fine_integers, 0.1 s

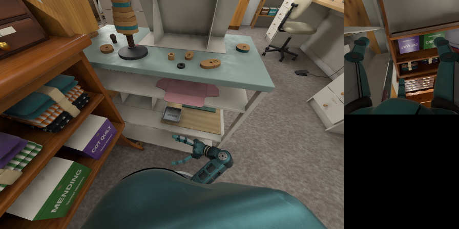R 313 -147 422, 53 84 -8, -63 46 63, 148, tips 0 -85 153, 73 42 153, -73 42 152. Base. Head -24 52. Camera 98 -31 1017, 56 -25 -79, -41 -91 0
31341,-14746,42240,-2936,17931,12570,14780,0,-8462,15256,7335,4235,15250,-7347,4242,15206,0,0,0,-4212,9101

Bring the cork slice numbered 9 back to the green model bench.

31341,-14752,40172,-2939,17936,12566,14780,0,-8394,15264,7335,4221,15221,-7348,4234,15210,-1,0,6,-4212,9101
